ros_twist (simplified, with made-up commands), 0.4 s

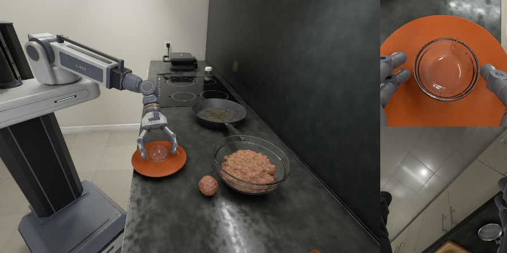R 569 -320 288, 0 0 -100, 0 100 0, 126, tips 0 -75 146, 12 74 147, -12 74 147. L 597 209 37, 57 -42 -70, -59 -81 0, 88, tips 0 54 145, 12 -52 147, -12 -50 147. Camera 999 -162 473, -50 69 -52, 80 60 3

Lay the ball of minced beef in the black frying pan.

right_twist: {linear: {x: 0.000, y: 0.000, z: 0.000}, angular: {x: 0.00, y: 0.00, z: 0.00}}
right_gripper: {position: 0.126}
right_thumb: {thumb_x: 0.000, thumb_y: 0.000, thumb_z: 0.000}
right_index: {index_x: 0.000, index_y: 0.000, index_z: 0.000}
right_middle: {middle_x: 0.000, middle_y: 0.000, middle_z: 0.000}
left_twist: {linear: {x: 0.053, y: -0.010, z: 0.101}, angular: {x: 0.05, y: 0.08, z: 0.37}}
left_gripper: {position: 0.090}
left_thumb: {thumb_x: 0.000, thumb_y: 0.000, thumb_z: 0.000}
left_index: {index_x: 0.000, index_y: 0.000, index_z: 0.000}
left_middle: {middle_x: 0.000, middle_y: -0.009, middle_z: 0.000}
